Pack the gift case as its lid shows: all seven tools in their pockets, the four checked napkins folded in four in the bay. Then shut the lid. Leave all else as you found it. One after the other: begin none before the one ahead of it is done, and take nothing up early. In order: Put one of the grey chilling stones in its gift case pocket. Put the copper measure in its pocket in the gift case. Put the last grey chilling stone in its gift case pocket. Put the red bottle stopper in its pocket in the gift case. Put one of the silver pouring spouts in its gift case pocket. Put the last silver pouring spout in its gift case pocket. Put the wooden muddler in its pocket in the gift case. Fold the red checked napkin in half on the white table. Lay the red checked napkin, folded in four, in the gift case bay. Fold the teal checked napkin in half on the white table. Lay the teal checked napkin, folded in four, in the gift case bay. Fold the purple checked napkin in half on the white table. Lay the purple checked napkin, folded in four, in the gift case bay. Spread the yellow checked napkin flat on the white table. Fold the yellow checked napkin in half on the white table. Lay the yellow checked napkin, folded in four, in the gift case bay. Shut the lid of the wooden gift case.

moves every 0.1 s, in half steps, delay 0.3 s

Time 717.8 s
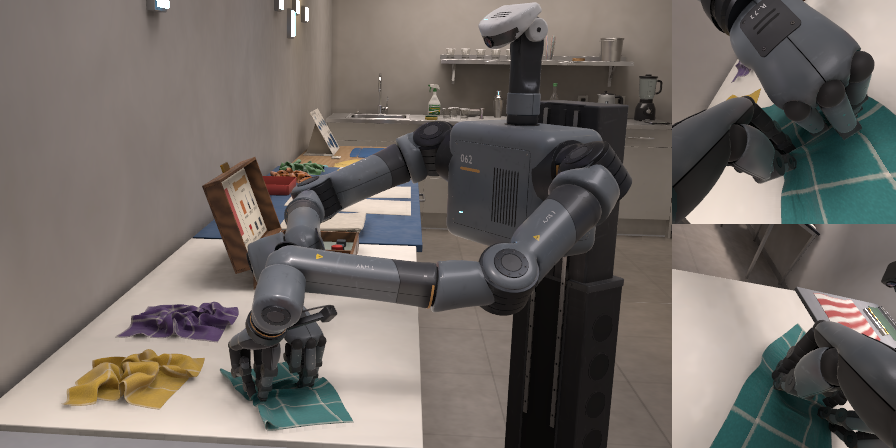C512 R487632566500600500552500415000t516542624i524549625m506550625r487541558e489573670 L469631552500600500552500414000t517464624i524448625m506448625r487459557e566580543

R502482500r500501499 L500482500
R500484500 L500484500
R500488500 L500486500
R500490500 L500490500
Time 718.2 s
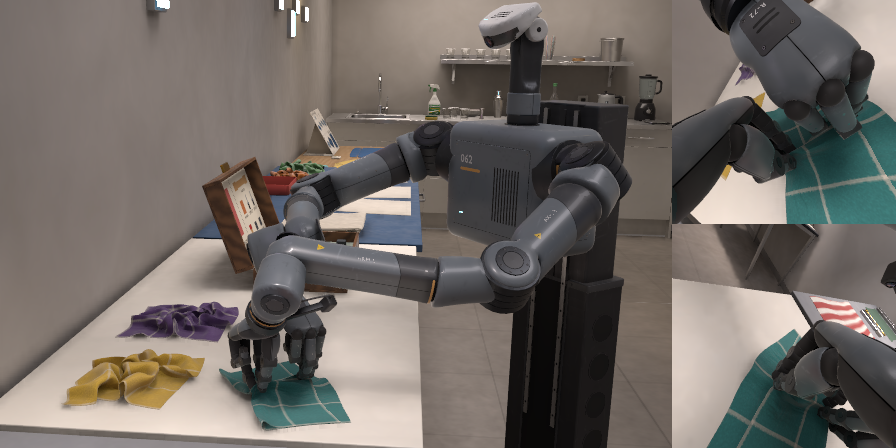C512 R487628566500600500552500415000t516542624i524549625m506550625r486542557e489572671 L469627552500600500552500414000t517464624i524448625m506448625r486458556e567579542

L500496500
hold
hold
hold
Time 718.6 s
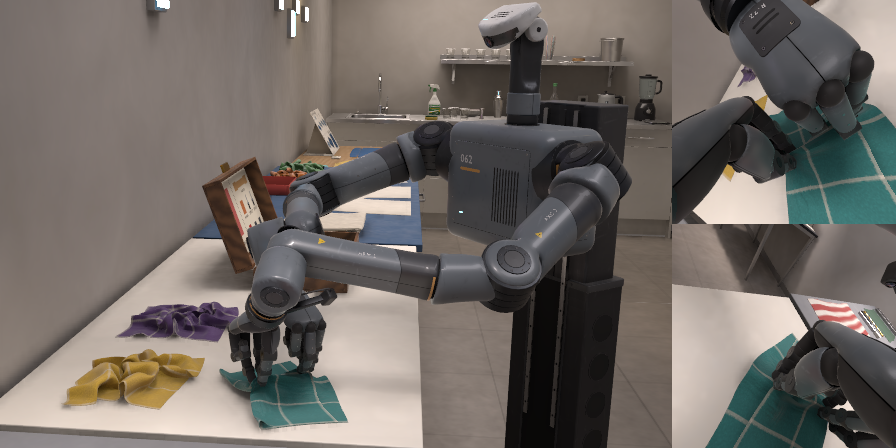C512 R487625566500600500552500415000t516542624i524549625m506550625r486543556e488571671 L469625552500600500552500414000t517464624i524448625m506448625r486458556e567579542

R504500504 L504500504
R509500505 L509500505
R513500507 L513500507
R515500509 L515498509
R515500511 L515500509
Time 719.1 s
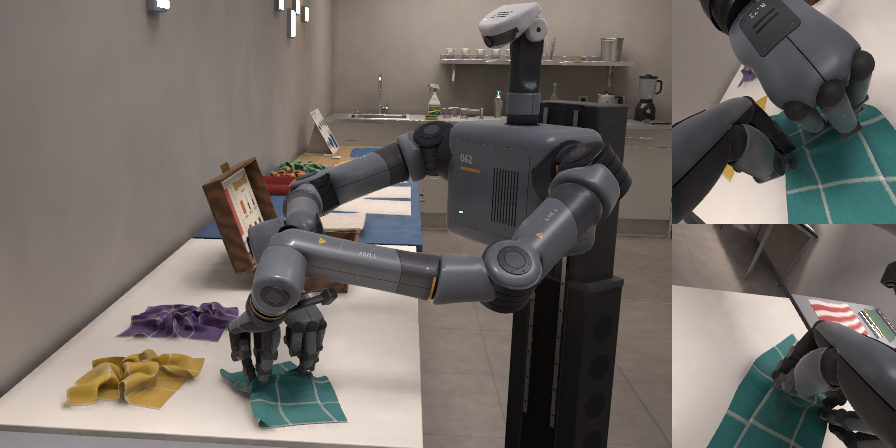C512 R487625566500600500552500415000t516542624i524549625m506550625r486543556e488571671 L470625552500600500552500414000t517464624i524448625m506448625r486458556e567579541

R515500511 L515500509
R515500509 L513500509
R513500507 L513500507
R509500505 L511498505
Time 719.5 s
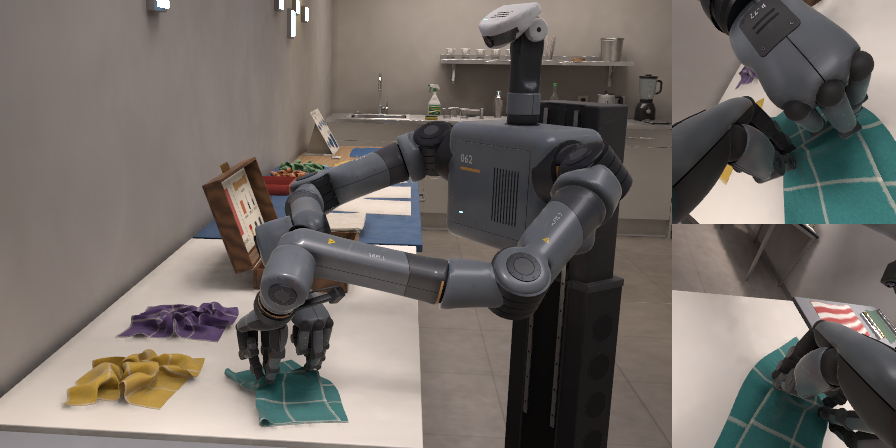C512 R490625568500600500552500415000t516542624i524549625m506550625r486543556e488572674 L473625554500600500552500414000t517464624i524448625m506448625r486458556e571582540

R509500505 L506500503
hold
L500500502
hold
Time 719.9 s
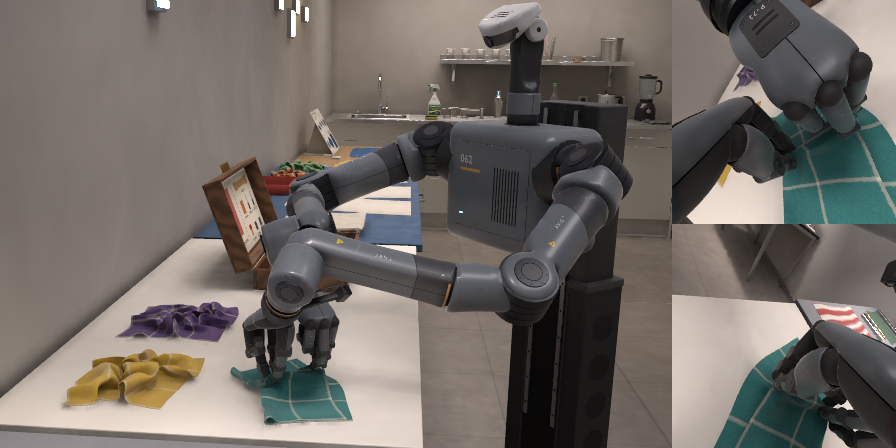C512 R492625569500600500552500415000t516542624i524549625m506550625r486543556e488572675 L475625555500600500552500414000t517464624i524448625m506448625r486458556e573583539

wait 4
R500506500e498496498 L500510500
R500514500 L500518500e502498498
R500518500 L502524500e502500500
R500518500 L500522498
